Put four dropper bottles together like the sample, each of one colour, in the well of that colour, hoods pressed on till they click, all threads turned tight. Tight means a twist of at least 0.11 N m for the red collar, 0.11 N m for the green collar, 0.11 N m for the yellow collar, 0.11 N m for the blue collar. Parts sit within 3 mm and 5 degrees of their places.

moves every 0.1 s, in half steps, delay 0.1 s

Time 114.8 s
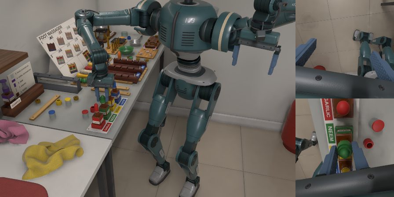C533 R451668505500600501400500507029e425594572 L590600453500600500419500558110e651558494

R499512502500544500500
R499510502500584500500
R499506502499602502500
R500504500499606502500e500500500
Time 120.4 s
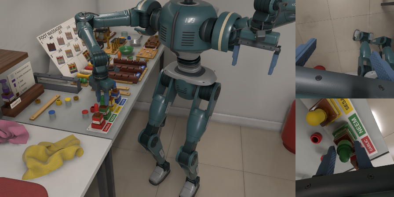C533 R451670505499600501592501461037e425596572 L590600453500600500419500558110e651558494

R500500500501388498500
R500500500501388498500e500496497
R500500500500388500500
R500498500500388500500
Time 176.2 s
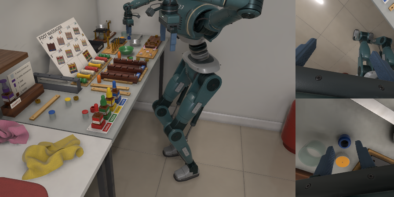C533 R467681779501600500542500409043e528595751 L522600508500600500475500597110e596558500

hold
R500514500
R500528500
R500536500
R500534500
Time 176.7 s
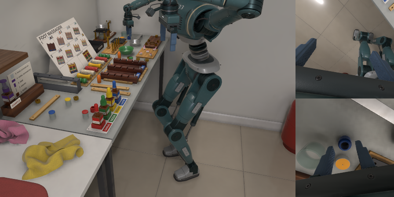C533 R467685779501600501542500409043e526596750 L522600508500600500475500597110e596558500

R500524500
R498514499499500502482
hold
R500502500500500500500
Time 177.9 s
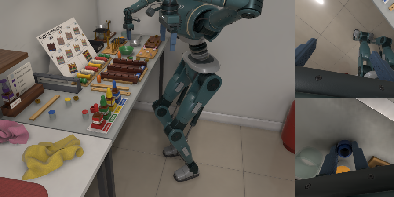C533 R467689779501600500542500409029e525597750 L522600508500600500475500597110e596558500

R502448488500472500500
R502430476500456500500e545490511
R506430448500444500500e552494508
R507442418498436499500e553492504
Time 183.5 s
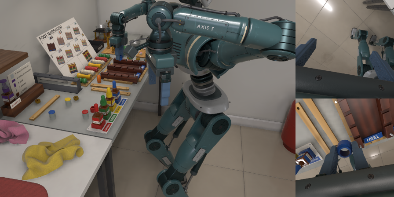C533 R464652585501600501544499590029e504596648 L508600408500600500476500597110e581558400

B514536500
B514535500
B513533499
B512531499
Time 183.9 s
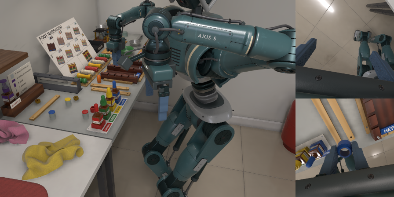C533 R462651569501600501544499590029e502596632 L506600392500600500476500597110e579558384

B512529499
B511528500
B510526500
B510524499
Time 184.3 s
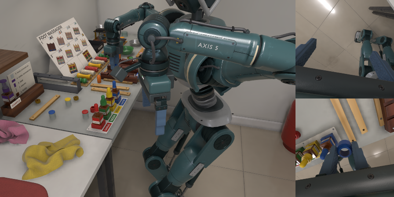C533 R460652556501600501545499590029e501596619 L504600379500600500476500597110e577558371

B509521499
B508519500
B507517500
B506514500
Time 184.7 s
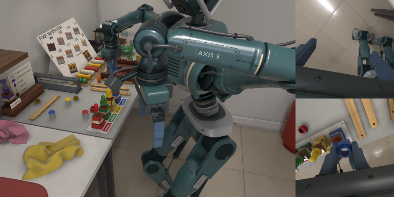C533 R459651547501600501545499589029e499596610 L502600370500600500476500597110e576558361

B504512500
B503509500
B503507499
B502504499
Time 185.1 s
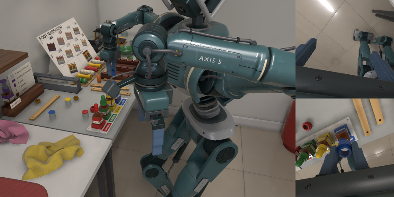C533 R459651543501600501545499589029e499596605 L502600366500600500476500597110e575558357

hold
hold
hold
hold
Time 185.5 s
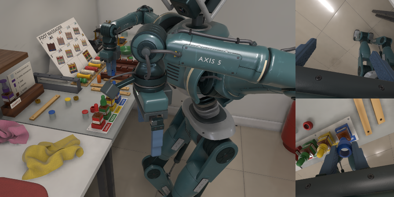C533 R459652543501600501545499589029e499596605 L501600366500600500476500597110e575558357

hold
R505510494
R509520489500498500500
R511524486
R510522488
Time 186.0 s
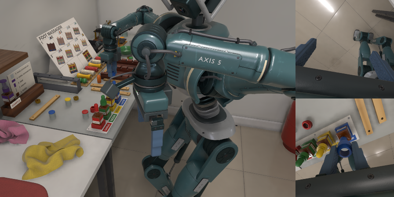C533 R460654541501600501544499590029e498597605 L501600366500600500476500597110e575558357

R506514492
hold
hold
hold
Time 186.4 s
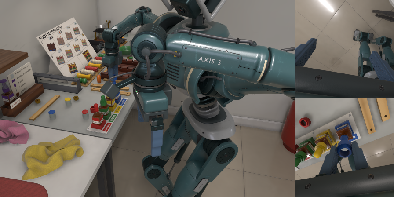C533 R461657540501600501544499590029e497597605 L501600366500600500476500597110e575558357

R500504500
R499508502
R499518502
R500528500
R500532500
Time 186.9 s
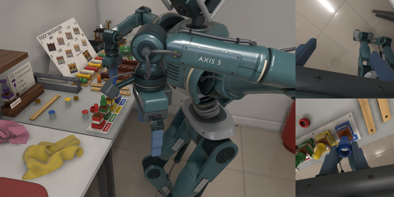C533 R461660540501600501544499590029e497598604 L501600366500600500476500597110e575558357

R500532500
R500532500
R500530500
R500522500
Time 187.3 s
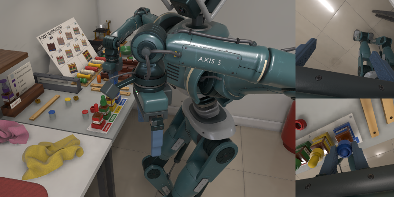C533 R461667540501600501544499590029e496599604 L501600366500600500476500597110e575558357

R500514500500506500500
R500510500500544500500
R502508501500586500500
R500502500500606500500
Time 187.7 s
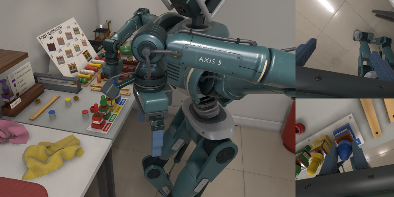C533 R461669540500600501563499578029e496599604 L501600366500600500476500597110e575558357

R500502500500608500500
R500502500500608500500
R500502500500610500500
R500502500500610500500
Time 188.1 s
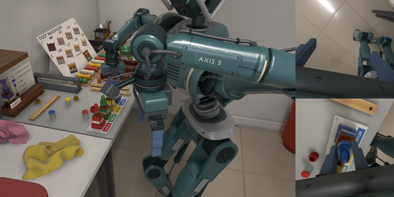C533 R461669540500600501600500509029e496600604 L501600366500600500476500597110e575558357

R500502500500610500500
R500502500499610502500
R500502500499610502500
R500502500499610502500
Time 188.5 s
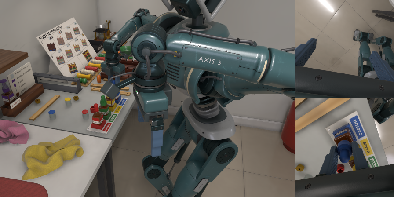C533 R461669540500600501575501434029e496600604 L501600366500600500476500597110e575558357

R498502499500610500500
R498502499500610500500
R500502500499610502500
R500502500499610502500
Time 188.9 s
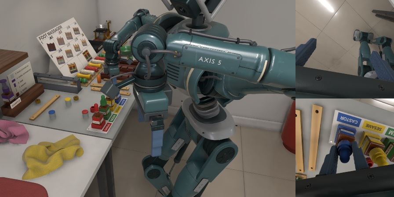C533 R461669540501600501504501400029e496600604 L501600366500600500476500597110e575558357

R500502500500610500500e497494500
R498502499500610500500
R498502499499610502500
R500502500499610502500
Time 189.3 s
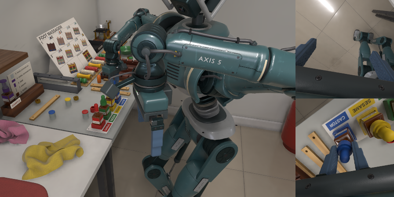C533 R461669540501600501430501428029e496599604 L501600366500600500476500597110e575558356

R500502500500610500500
R498502499500610500500
R500502500500602500500
R500502500500564500500
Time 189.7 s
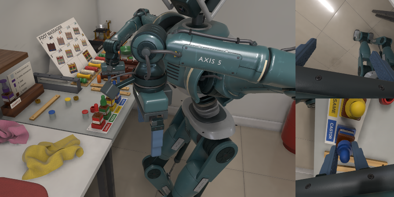C533 R461669540501600501400501501029e496600604 L501600366500600500476500597110e575558356

hold
R500502500500504500500
hold
hold
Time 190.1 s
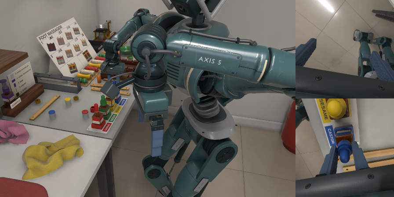C533 R461669540501600500402501520029e496600604 L501600366500600500476500597110e575558356

R500502500500498500510
R500502500500498500508
hold
hold
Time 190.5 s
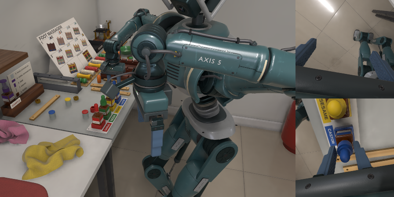C533 R461670540501600500402501520037e496600604 L501600366500600500476500597110e575558356

R500498500500492500500
R500498500500454500500
R497500500500412500500
R500500500500392500500
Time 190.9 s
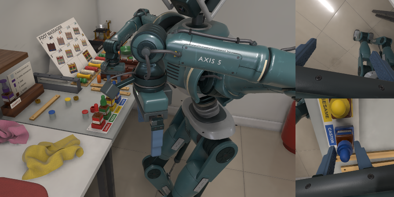C533 R461669540501600501400501497037e496600604 L501600366500600500476500597110e575558356

R500500500500388500500
R500500500500388500500
R500500500500388500500
R500500500499388502500
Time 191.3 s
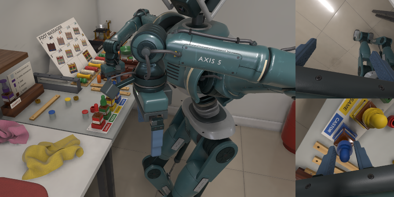C533 R461669540501600501435501424037e496600604 L501600366500600500476500597110e575558356

R500500500500388500500
R500500500500388500500
R500500500500388500500
R500500500500386500500
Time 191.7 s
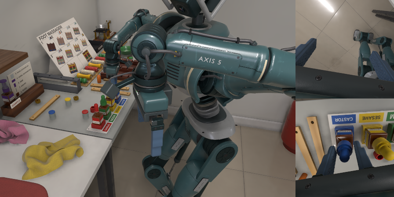C533 R461669540500600501512501401037e496600604 L501600366500600500476500597110e575558356

R500498500500386500500
R500500500500388500500
R500500500500388500500
R500500500500388500500
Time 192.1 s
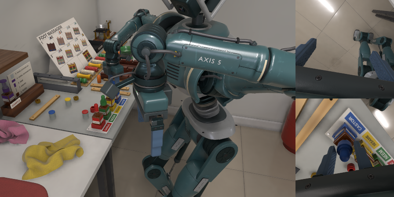C533 R461669540500600501582500443037e496600604 L501600366500600500476500597110e575558356

R500500500500388500500
R500500500500388500500
R500500500500388500500
R500500500501388498500
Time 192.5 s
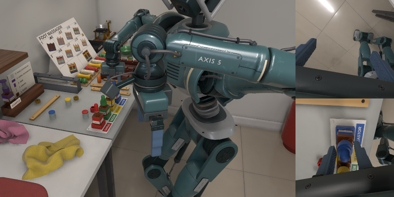C533 R461669540500600501597500522037e496600604 L501600366500600500476500597110e575558356

R500500500501388498500e494496501
R500500500500388500500
R499498502500388500500
R500500500500386500500
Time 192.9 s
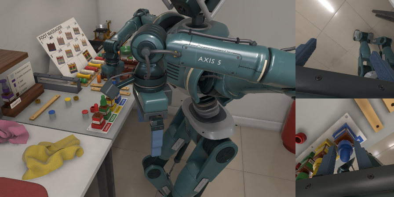C533 R461669540500600501549499587037e496600604 L501600366500600500476500597110e575558356

R500500500500394500500
R500500500500434500500
R500500500500476500500
hold
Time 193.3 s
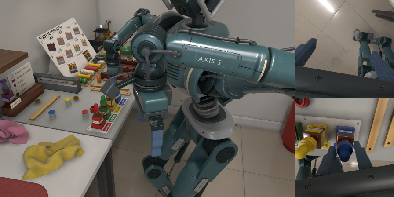C533 R461669540500600501490499600037e496600604 L501600366500600500476500597110e575558356

R500500500500500500488
hold
hold
hold
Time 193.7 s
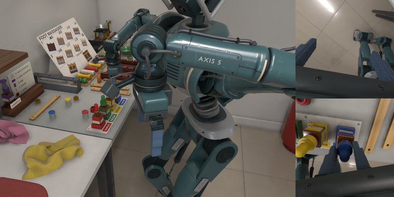C533 R461669540500600501490499599029e496600604 L501600366500600500476500597110e575558356

R500500500500508500500
R500500500500548500500
R500500500500588500500
R500500500500608500500
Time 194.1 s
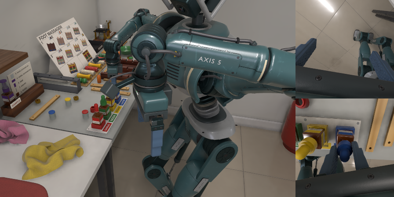C533 R461669540500600501513499599029e496600604 L501600366500600500476500597110e575558356

R500500500500612500500
R500500500500612500500
R500500500500612500500
R500500500500612500500
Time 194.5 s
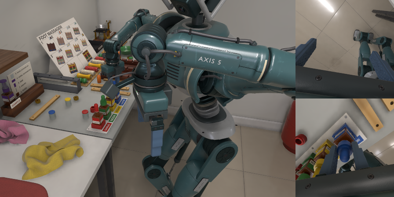C533 R461669540500600501582499557029e496600604 L501600366500600500476500597110e575558356

R500500500500612500500
R500500500499612502500
R500500500499612502500
R498500499500612500500e494494501
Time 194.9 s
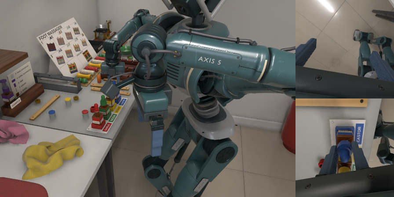C533 R461669540500600501598500478029e496600604 L501600366500600500476500597110e575558356

R498500499500612500500
R498500499500612500500
R500500500500614500500
R500500500502614501500
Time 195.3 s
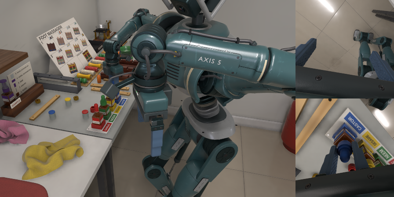C533 R461669540501600501549500413029e496600604 L501600366500600500476500597110e575558356

R500500500502612501500
R500500500502612501500
R500500500500612500500
R500500500499612502500
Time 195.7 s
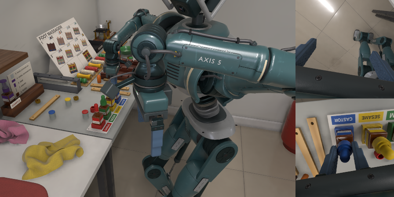C533 R461669540501600501468501405029e496600604 L501600366500600500476500597110e575558356

R499500502500612500500
R499500502500612500500
R500500500502612501500
R500500500502612501500
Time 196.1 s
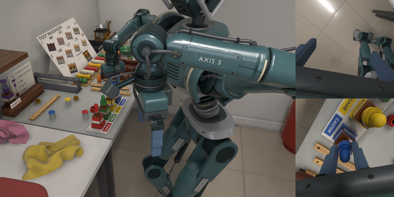C533 R461670540501600500409501459029e496600604 L501600366500600500476500597110e575558356

R500500500500606500500
R500500500500566500500
R500500500500524500500
hold
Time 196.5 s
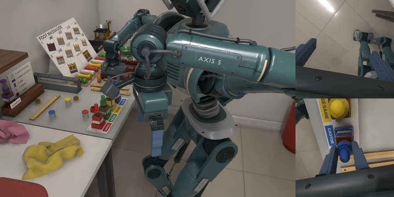C533 R461670540500600500402500518029e496600604 L501600366500600500476500597110e575558356

hold
R500500500500500500510
R500500500500500500508
hold
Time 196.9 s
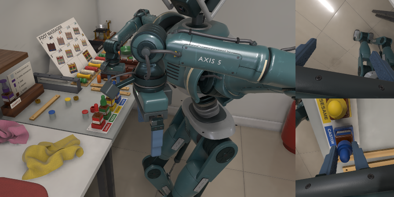C533 R461670540500600500402500519033e496600604 L501600366500600500476500597110e575558356

hold
R500500500500492500500
R500500500500454500500
R500500500500412500500
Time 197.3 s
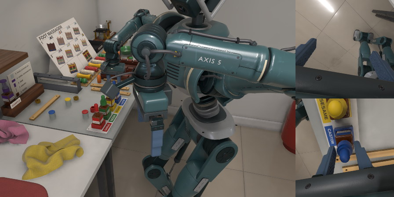C533 R461670540500600500401500513037e496600604 L501600366500600500476500597110e575558356

R500500500500392500500
R500500500500388500500
R500500500500388500500
R500500500500388500500
